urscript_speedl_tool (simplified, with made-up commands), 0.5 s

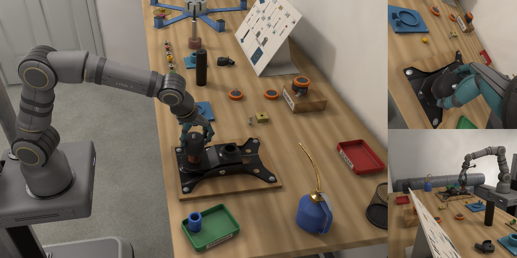R -5 692 780, -18 98 -11, 87 21 44, 57, tips 14 4 104, 21 74 105, 5 74 105. Base. Camera 817, -1 64 77, 100 1 0

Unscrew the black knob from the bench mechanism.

speedl(in_tool([0.001, 0.000, 0.000, -0.01, -0.47, -2.20]), a=5)
rq_move(123)
set_thumb([-0.005, -0.004, 0.000])
set_index([0.000, 0.000, 0.000])
set_middle([0.000, 0.003, 0.001])
set_base([0.000, 0.000, 0.000])
